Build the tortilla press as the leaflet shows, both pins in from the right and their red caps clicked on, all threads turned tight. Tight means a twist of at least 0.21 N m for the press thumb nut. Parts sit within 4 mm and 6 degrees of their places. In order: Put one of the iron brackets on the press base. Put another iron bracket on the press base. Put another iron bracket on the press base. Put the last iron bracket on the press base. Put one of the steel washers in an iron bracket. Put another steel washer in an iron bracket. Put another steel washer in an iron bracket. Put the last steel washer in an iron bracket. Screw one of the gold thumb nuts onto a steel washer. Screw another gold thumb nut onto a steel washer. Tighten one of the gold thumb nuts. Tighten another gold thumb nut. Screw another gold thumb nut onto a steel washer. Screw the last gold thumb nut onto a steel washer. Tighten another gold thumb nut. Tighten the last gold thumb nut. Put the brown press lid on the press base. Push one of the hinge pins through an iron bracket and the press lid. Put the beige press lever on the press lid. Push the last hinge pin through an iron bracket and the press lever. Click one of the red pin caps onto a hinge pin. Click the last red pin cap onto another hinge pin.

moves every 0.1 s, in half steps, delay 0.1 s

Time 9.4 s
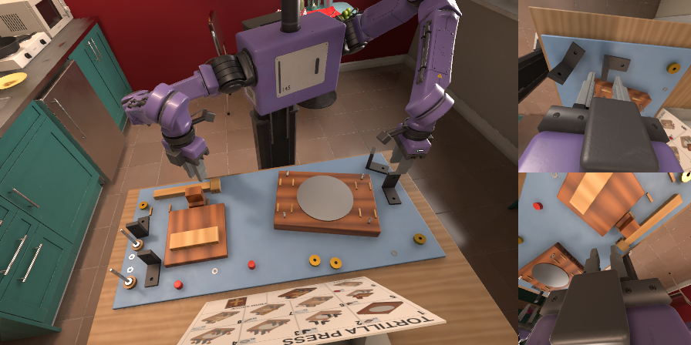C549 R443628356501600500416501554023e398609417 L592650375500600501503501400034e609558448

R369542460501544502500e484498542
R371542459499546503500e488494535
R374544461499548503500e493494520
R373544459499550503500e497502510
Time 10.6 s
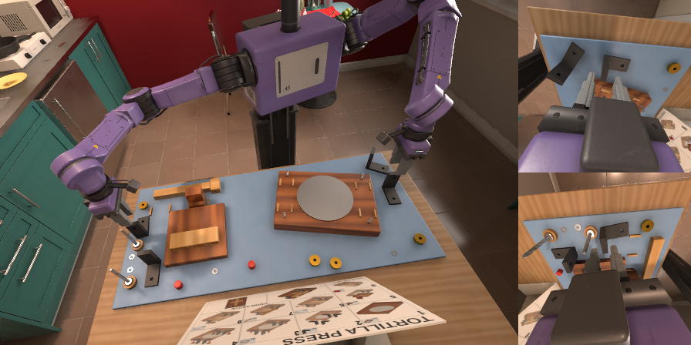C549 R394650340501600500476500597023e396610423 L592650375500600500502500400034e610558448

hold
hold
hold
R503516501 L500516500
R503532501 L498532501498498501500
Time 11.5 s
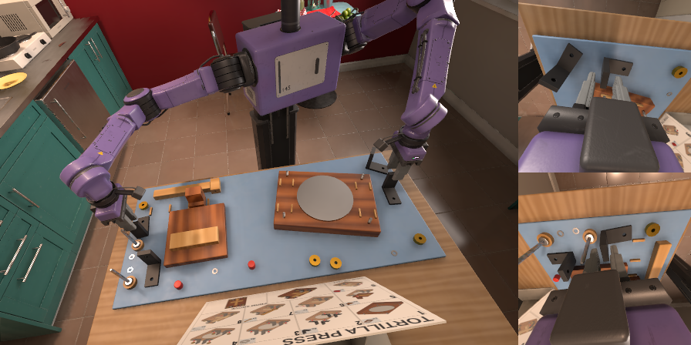C549 R394658340500600500476500597023e396612424 L591658375500600500503500400034e609561445

L501508502
R500502500
R500500500
R500500500500500500478 L500500500500500500466
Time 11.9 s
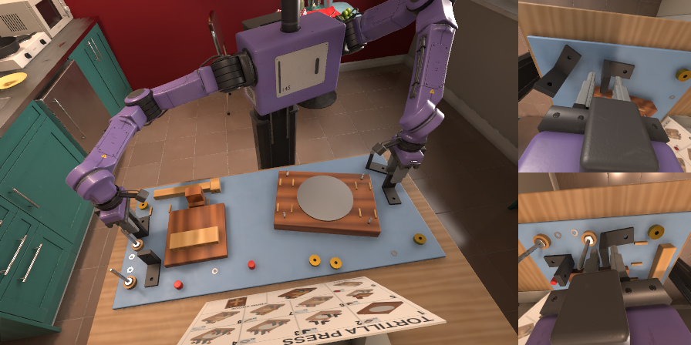C549 R394660340500600499475501597023e396612424 L591660375500600500503500400034e609562445

hold
hold
hold
hold
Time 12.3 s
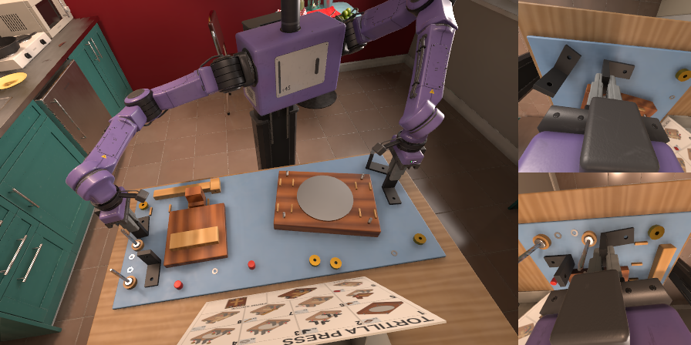C549 R394660340500600499475500597012e396612424 L591660375500600500503500400012e609562445

hold
R505470502500502500500 L496476495500502500500
R515440505500504500500 L486454486500504500500e495490504
R546414514500508500500 L465432464500508500500e480494493
R580412525500512500500 L443430447500510500500e463504476
R609424533500512500500 L427434432498512501500e444514461
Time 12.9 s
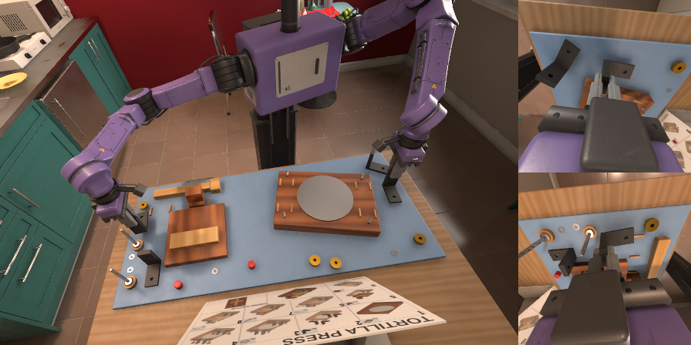C549 R399650342500600499479501598012e396611425 L587652371500600500500500400012e606561443

R621440535500512500500 L421440423498512501500e435524454
R628456537502512499500 L421452423498512501500e430536452
R633464539502512499500 L425462428498512501500e430546452
R636470542502510499500 L443482447498510501500
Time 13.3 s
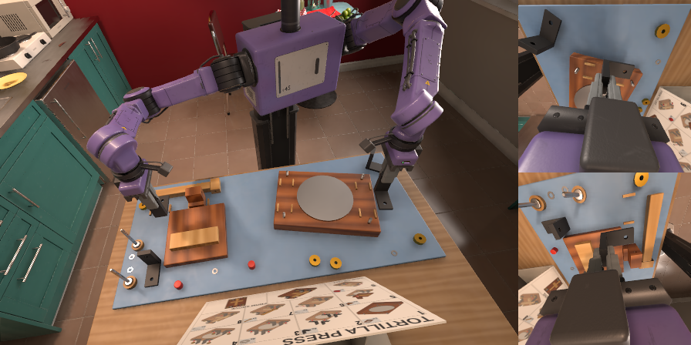C549 R418640347499600499486501599012e396610424 L575642358500600501493500400012e596565437

R636474542500510500500 L463498465498508501500
R636478542500510500500 L485510482
R637484544499510498500 L496514495
R637488544499510498500 L502510499
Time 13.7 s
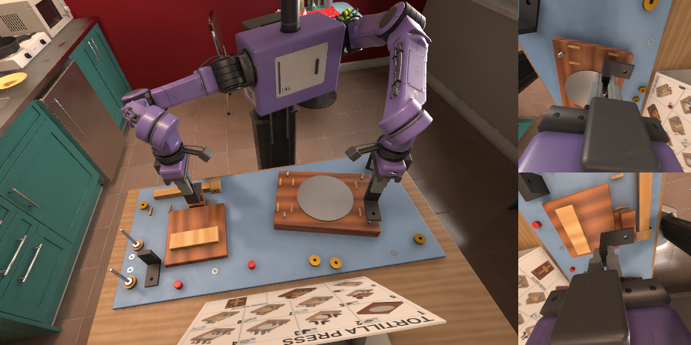C549 R446635355499600500493500600012e398607417 L566641350500600500487500401012e587573430

R636490542502510499500
R636494542502510499500
R636496542500510500500
R636500542499510498500
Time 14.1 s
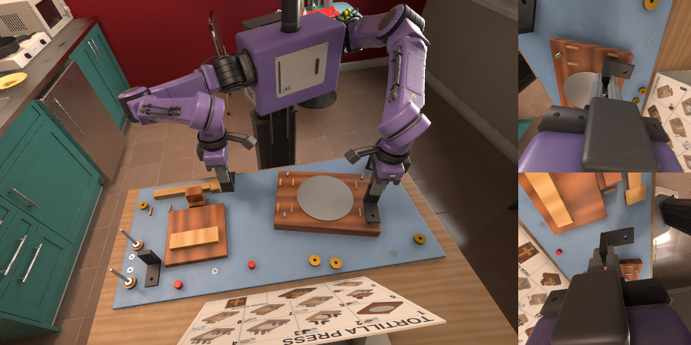C549 R471634362499600500500500600012e404597405 L566643350500600500487500401012e587573430

R636504542499510498500
R634512543501512497500
R627518541500512500500
R600526532500512500500
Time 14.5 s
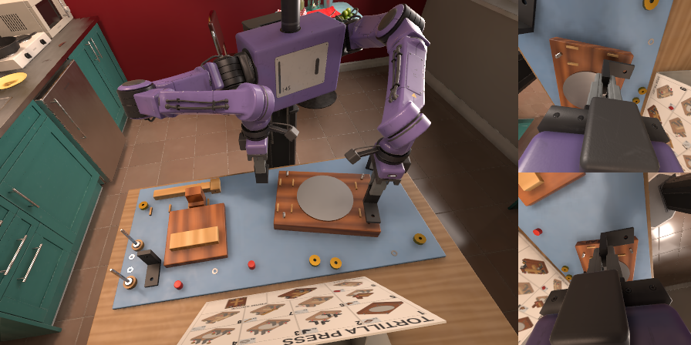C549 R493635369499600500505500600012e414588395 L566643350500600500487500401012e587573430

R569530523499510498500e553496460
R535528514501506497500
R513520506
R501510502
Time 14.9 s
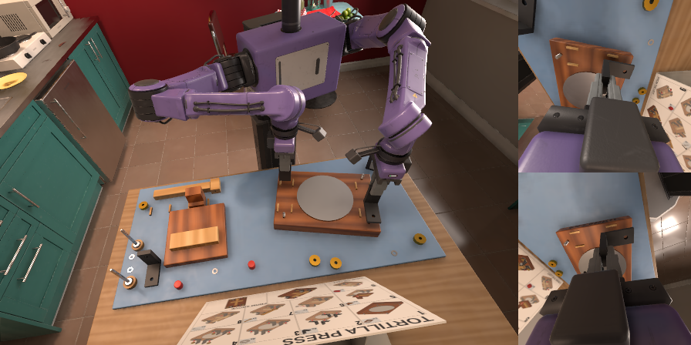C549 R509642374499600500512500599012e426586386 L566643350499600500488500401012e587573430

hold
hold
hold
R501498502
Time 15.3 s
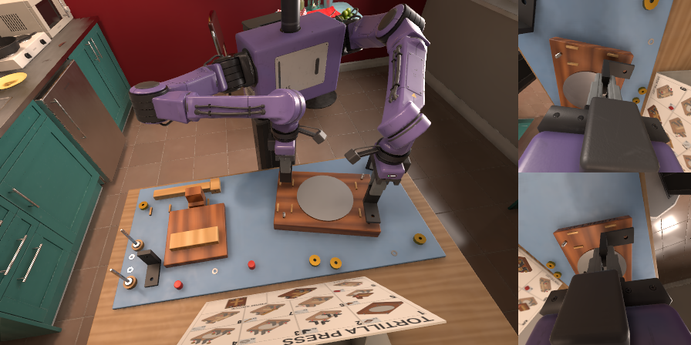C549 R508643374500600500512500599012e426586386 L566643350499600500488500401012e587573430

L499496503
hold
R501498504
hold
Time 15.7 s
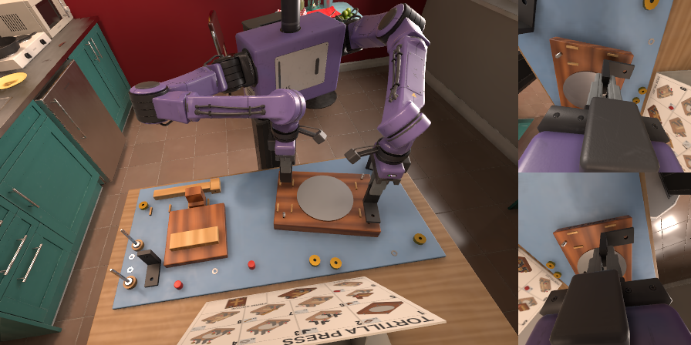C549 R508643374500600500512500599012e426586386 L566643350500600500488500401012e588573430

hold
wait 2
R498500501 L499500503
R498502501 L499502503
R500504500 L499504503
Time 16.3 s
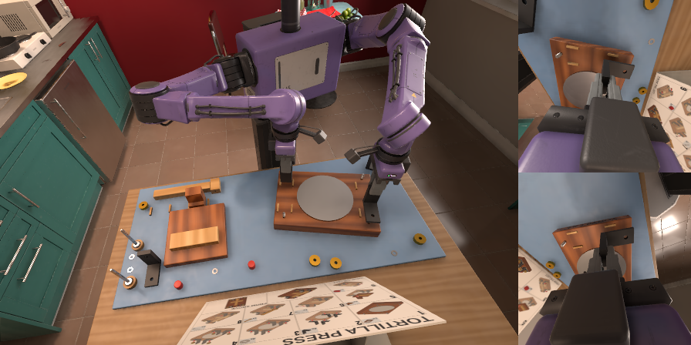C549 R509643374500600500512500599012e426586386 L566643350499600500488500401012e588573430

R501506502 L499504503
R501508502 L499506503
R501510502 L501508502
R500510500 L501510502
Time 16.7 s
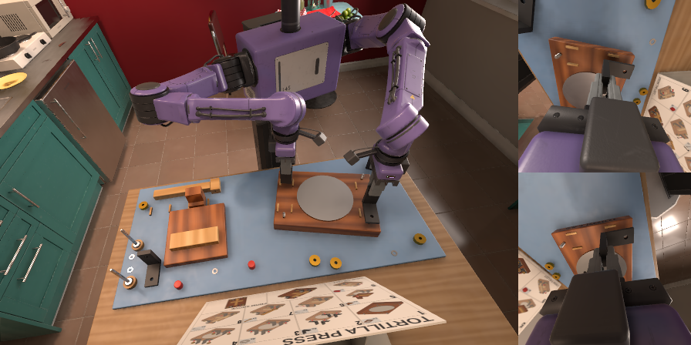C549 R509645374499600500512500599012e426586386 L566644351500600500488500401012e588573430

R500510500 L501510502
R500510500 L498510501
R499510503 L498510501
R499510503 L500510500
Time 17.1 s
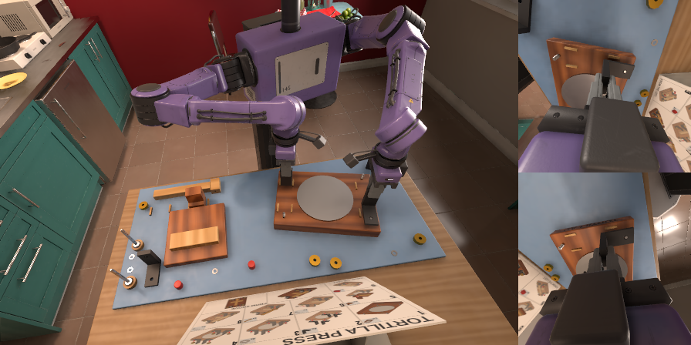C549 R509647374500600500512500599012e426587386 L566647351499600500488500401012e588574430

R500510500 L500510500
R500510500 L500510500
R500510500 L501510502
R500510500 L501510502
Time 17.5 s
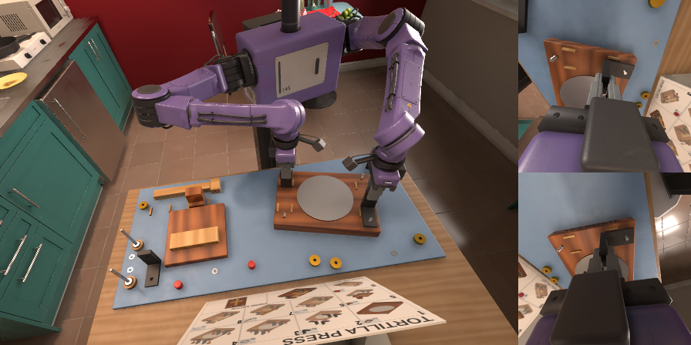C549 R509650374500600500512500599012e426588385 L566650350499600500488500401012e588575429

R500510500 L500510500
hold
hold
hold
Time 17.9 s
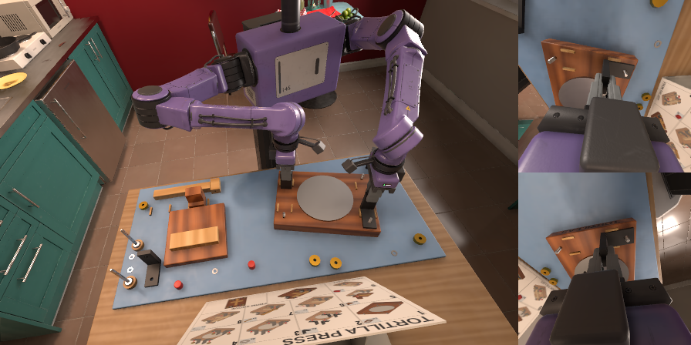C549 R509651373500600500512500599012e426589385 L566651350500600500488500401012e587576429

R500502500500500500514 L500500500500500500514
hold
hold
hold
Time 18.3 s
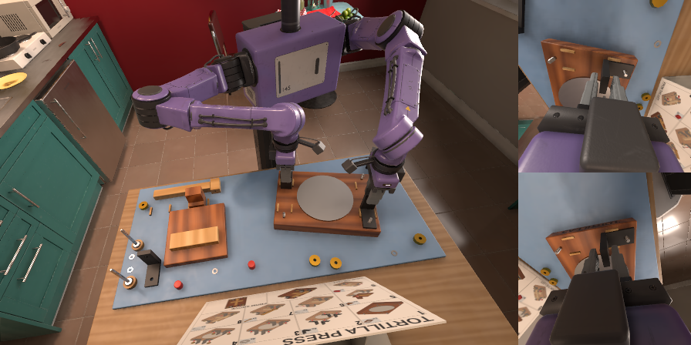C549 R509652373500600500512500599026e426589385 L566651350500600500488500401026e587576429

L501500502
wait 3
R500468500 L500470500
R493440498500500500508 L501444502500504500508
R462434480500496500500 L504436516500526500500e517468517
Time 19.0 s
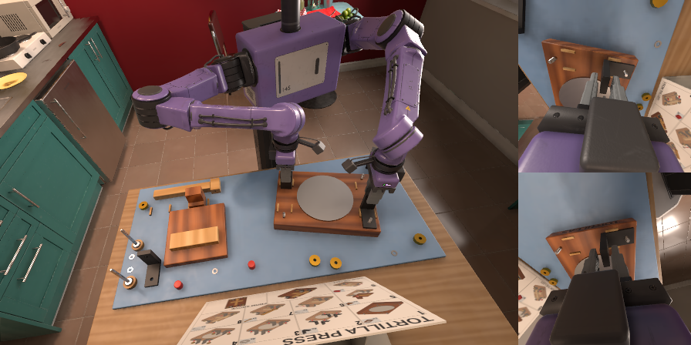C549 R509649373500600500512500599028e426587386 L566648350500600500487500401027e587574430

R425452460500492500500 L509452535500554500500e539464524
R394474442500490500500 L518472557500576500500e564456538
R380490433500490500500 L525486576500588500500e579452549
R372498429500490500500 L531498591500594500500e589460560
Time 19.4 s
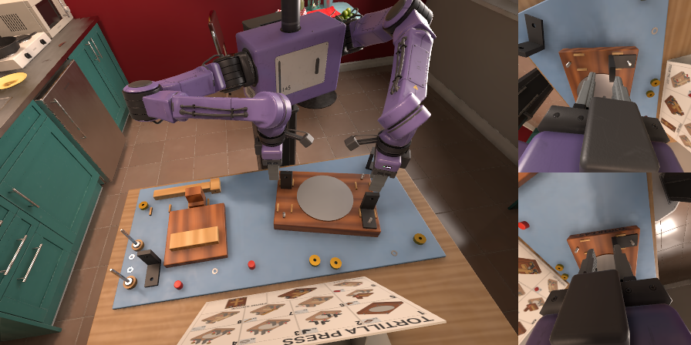C549 R497640367500600500508500600034e417588392 L568640356500600500460500408034e594568434

R372502429499492503500 L534504600500596500500e593472563
R372504429499492503500 L536508606502596499500e594486567
R371504427499492503500 L536512606502594499500e594498567
R369506426501492502500 L536516604502594499500e590510566
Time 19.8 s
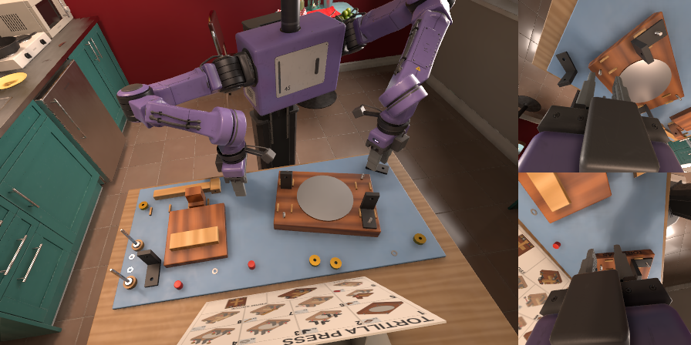C549 R474640354501600500502500600034e406596403 L574641374500600499414499448034e611562446

R370508428501492502500 L532520601502594499500e585520566
R370510428499492503500 L531522593502594499500e577532561
R371510427499492503500 L527526582502590499500
R371512427499492503500 L520528559503576501500
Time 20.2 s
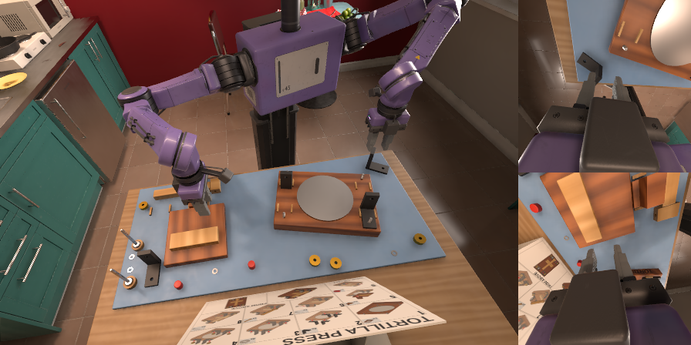C549 R446642339501600500496500600034e402601409 L580644394500600499401500514034e630567461

R371514427499492503500 L511528534503556501500
R370518428499492503500 L506524515502532499500
R374520428499490503500 L501520504
R394524442499490503500 L499514503502502499500
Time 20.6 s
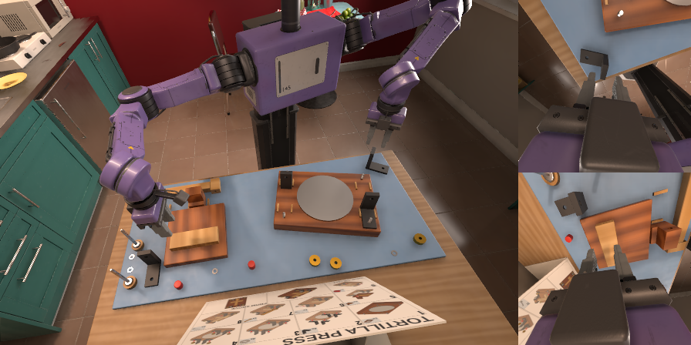C549 R423644325501600501491500600034e404599406 L583649400499600499411500546034e634570463

R423526457499492503500
R457524476
R481522490
R495514498498498501500 L502500499
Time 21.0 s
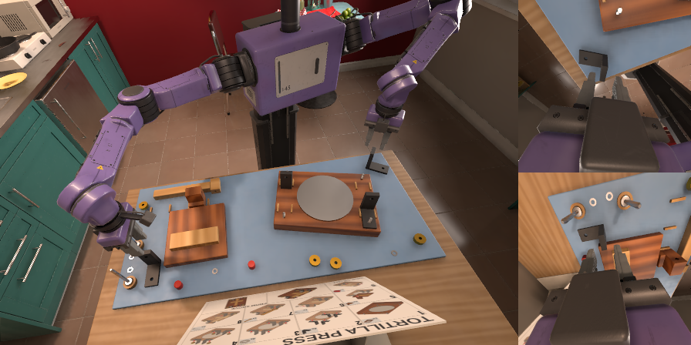C549 R410649318500600501487499599034e407597402 L582650401500600500411500546034e634571463

hold
hold
R502500499
hold
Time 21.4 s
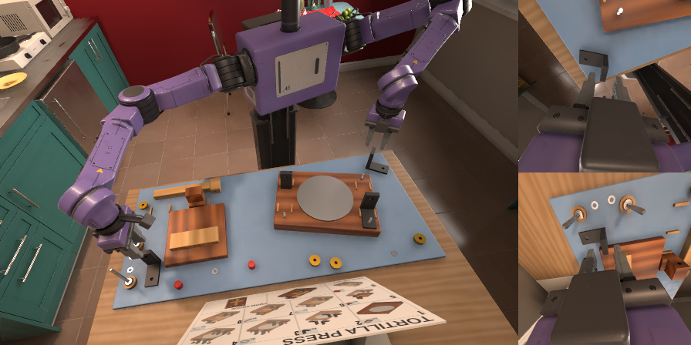C549 R409650318500600500486500599034e407597402 L582650400500600500411500546034e634571463

hold
hold
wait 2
R501516497 L501516502
R501532497 L501532502e503518490
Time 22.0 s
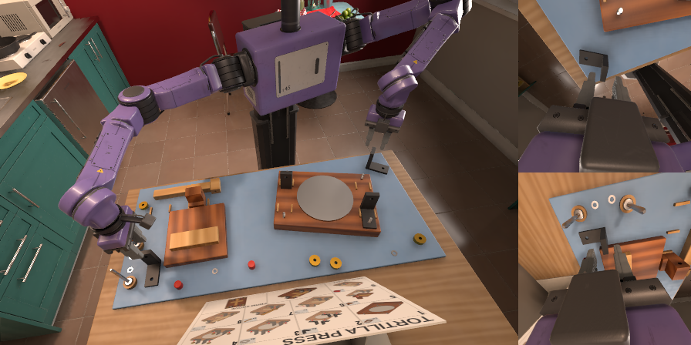C549 R410651318500600500486500599034e407597402 L583651400500600500411500546034e634571463

R501546497 L501546502e503524486
R502546499 L502548499e503524486
R500536500 L502536499e503518490
R501520502 L500520500
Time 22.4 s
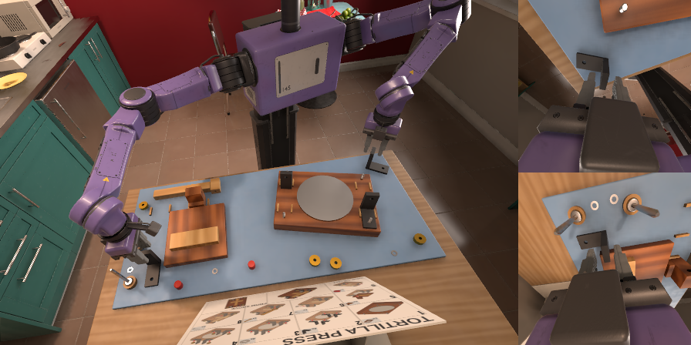C549 R410659317500600500486500599034e407599401 L583659400500600500411500546034e634575460

R499508503
L500502500
R500500500
R500500500500500500466 L500500500499500498466
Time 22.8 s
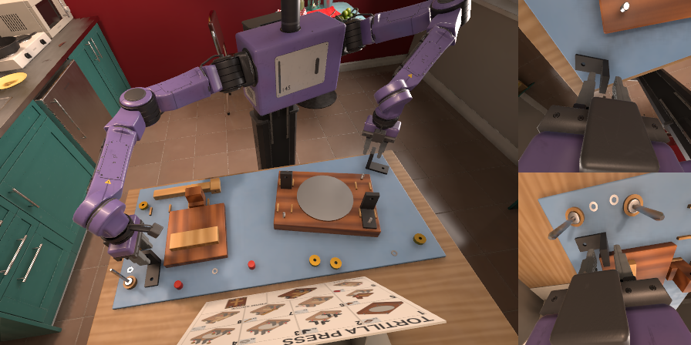C549 R410660318500600500486500599034e407599401 L583660400500600500411500546034e635576460

hold
hold
hold
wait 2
R502470499 L500474500500486500500
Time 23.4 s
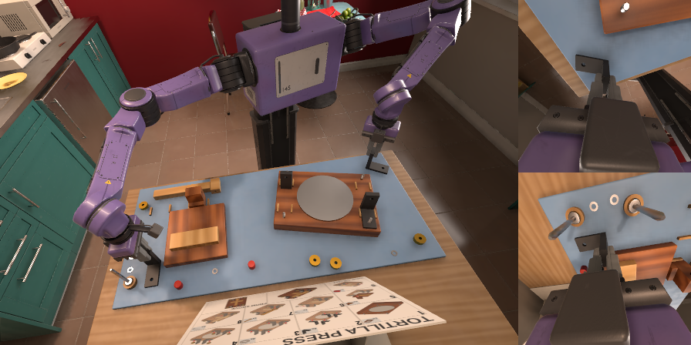C549 R410660318500600500486500599012e407599401 L583660400500600500411500546012e634575460

R508440503501502502500 L499448496500468500500
R538418515498506501500 L494424483500440500500e477450507
R572416532498510501500 L487418471500418500500e462444495
R603430544500510500500 L480424452500406500500e448442481
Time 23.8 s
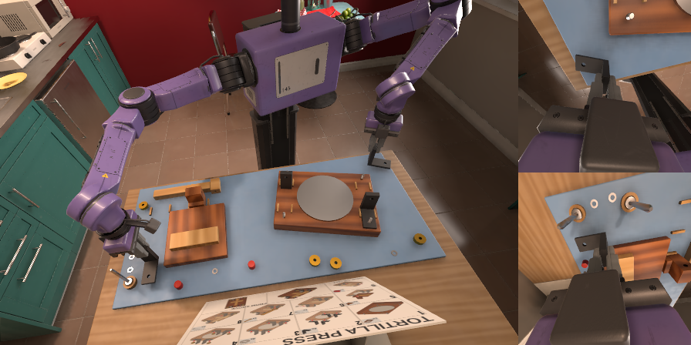C549 R414650319499600500488500599012e406598404 L582651399500600500402500521012e630568461

R617446547500510500500 L474436437498402501500e435446469
R624464551501508497500 L471454425498400501500e426456458
R627472552501508497500 L467464419497400499500e419466452
R630476555501508497500 L467476419499400498500e415478447
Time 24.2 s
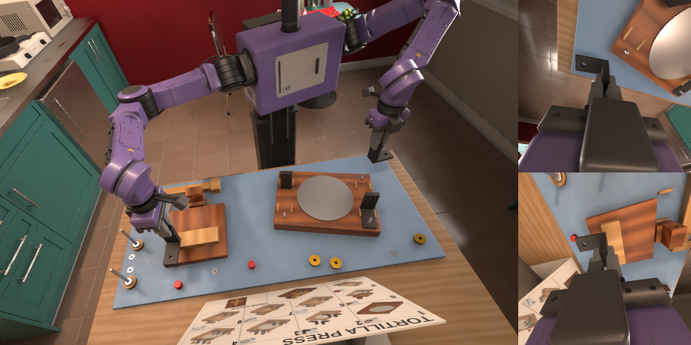C549 R435641328499600500494500600012e404598405 L577640387500600501409500458012e617559453

R631480557500508500500 L467486419497402499500e415490445
R631484557500508500500 L469498424497402499500e418500448
R630488555500508500500 L472508432497404499500
R630490555499510498500 L481514451498418501500
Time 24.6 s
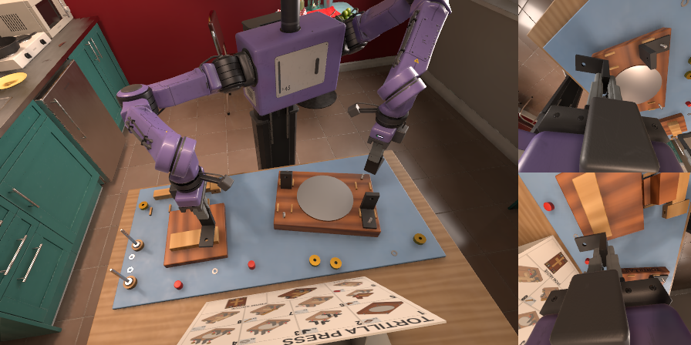C549 R459638338499600500500500600012e407595401 L570638371500600501453501412012e601558444

R630492555499508498500e536478460 L489516470498438501500
R632494559499508498500e547476454 L496518489500464500500
R632498559502508499500 L500516500
R628502556500510500500 L503512503
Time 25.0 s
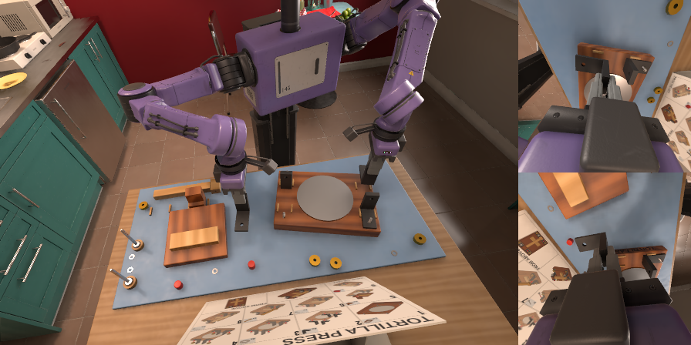C549 R483637348499600500505500600012e415590393 L568641366500600500487500401012e596559440

R621508552499510498500
R598512544499510498500
R570516533501508497500
R537516518
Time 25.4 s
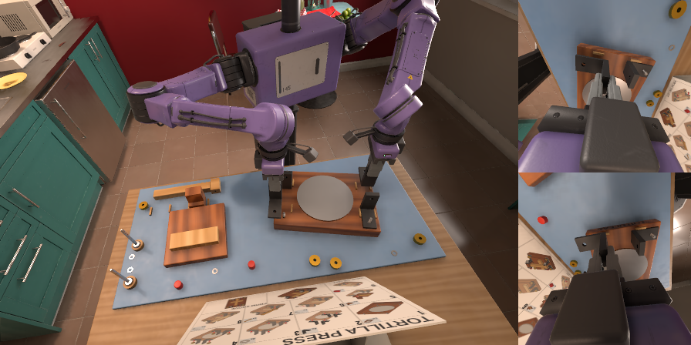C549 R504639356499600500512500599012e426586386 L569643366500600500488500401012e596560440

R514518509
hold
hold
R501498502
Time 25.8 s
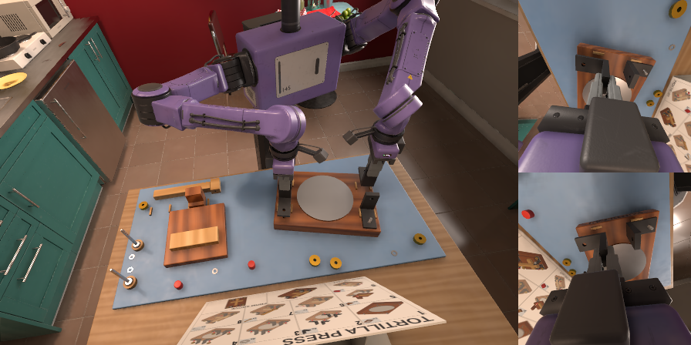C549 R507642358500600500513500599012e427587385 L568643366500600500487500401012e596560440

R501498502498500501500
hold
hold
hold
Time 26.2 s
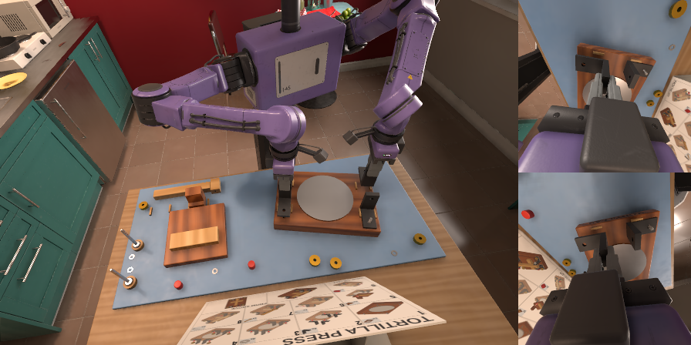C549 R507643358500600500513500599012e427587385 L568643366500600500487500401012e596560440

R501502502 L499500503
R501506502 L497504503
R500508504 L497506503497498499500
R499506503 L497506503
R499508503 L499508503
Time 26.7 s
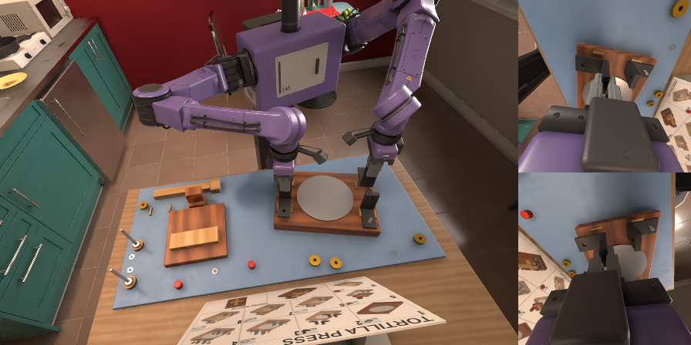C549 R507644358500600500513500599012e427587385 L568644366500600500488500401012e596560440

R500510500 L499508503
R500510500 L501510502
R500510500 L501510502
R500510500 L501512502
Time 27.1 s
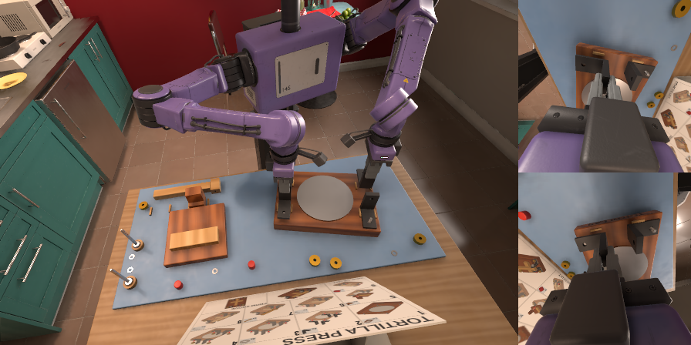C549 R507646358500600500513500599012e427588385 L568646366500600499488499401012e596560440

R500510500 L500510500
R500510500 L500510500
R500510500 L500510500
R500510500 L498510501
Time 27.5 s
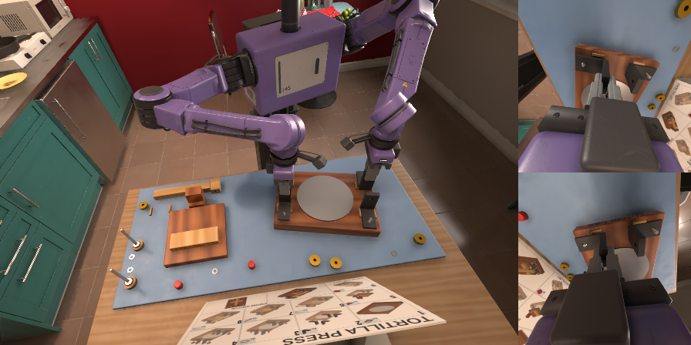C549 R507649358500600500513500599012e427589384 L568648366500600499488499401012e595561439

R500510500 L498510501
R500510500 L500510500
R500510500 L500508500
L500504500
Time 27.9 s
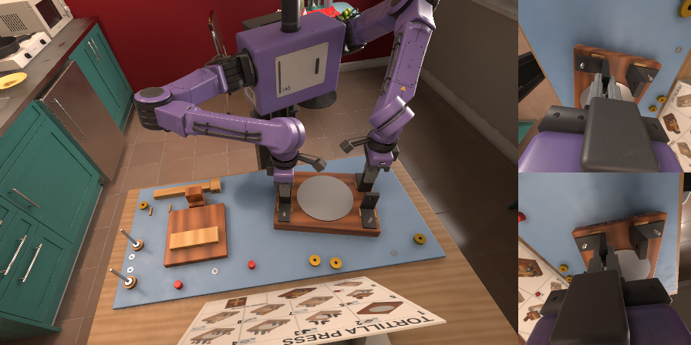C549 R507651358500600500513500599012e427590384 L568651366500600499488499401012e595562438

hold
hold
R500498500
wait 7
R500500500500500500514 L500502500500500500514
hold
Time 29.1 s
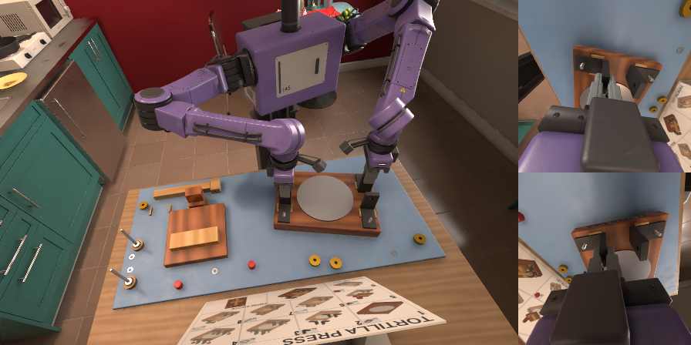C549 R507651358500600500513500599012e427590384 L568651366500600500488500401012e595562438

hold
hold
hold
hold
R500470500
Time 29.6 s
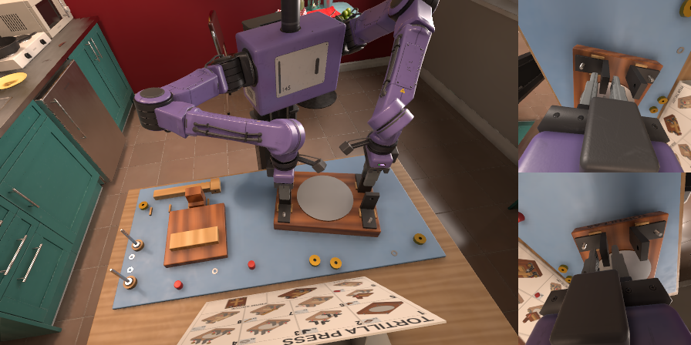C549 R507651358500600500513500599026e427590384 L568651366500600500488500401026e595562438

R494444496500496500504
R474436476500474500500
R447450452500452500500 L501498502
R419472428500438500500
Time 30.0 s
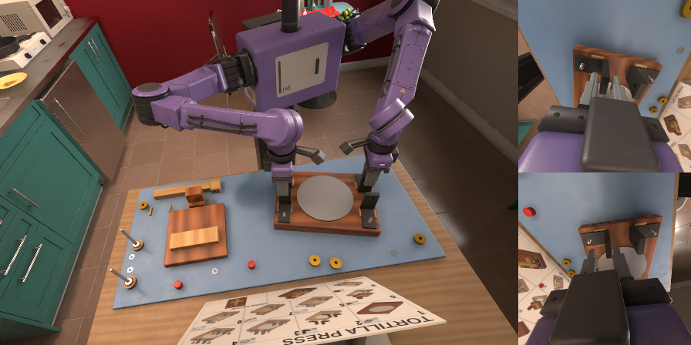C549 R502641354500600500498500600030e425586387 L568651366500600499488500401026e595562438

R402490413500436500500
R395506405500438500500
R395516405498440501500
R396526407498442501500
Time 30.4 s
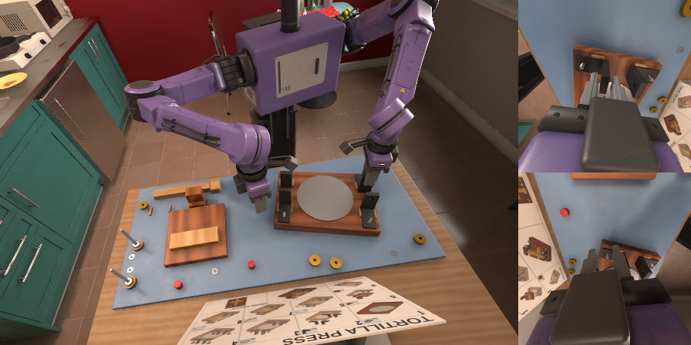C549 R484641337501600500459500591030e419588391 L568651366500600500488500401026e595562438

R398536406499442503500
R401548409499442503500
R407562414498442501500
R418582425498440501500
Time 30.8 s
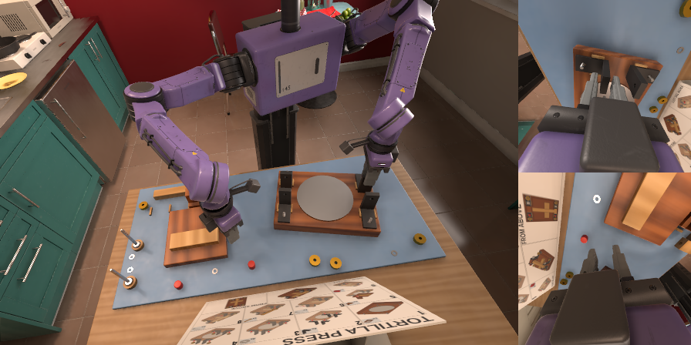C549 R465649320501600500428500570030e419590390 L568651366500600499488500401026e595562438

R431596437498440501500
R454596458498448501500
R476584477498462501500
R493560492498478501500
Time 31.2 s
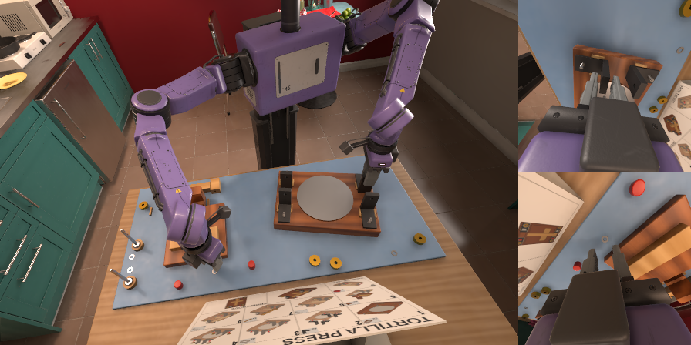C549 R455666311501600501409500542030e423594387 L568651366501600500488500401026e595562438

R499538498
hold
R501506502
hold
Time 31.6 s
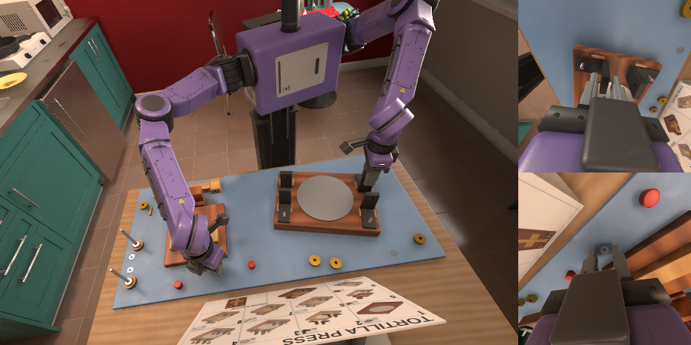C549 R455671311500600500408500539030e423596386 L568651366500600500488500401026e595562438

R500500500
hold
R500504500
R503514501
R503520501
R501518502
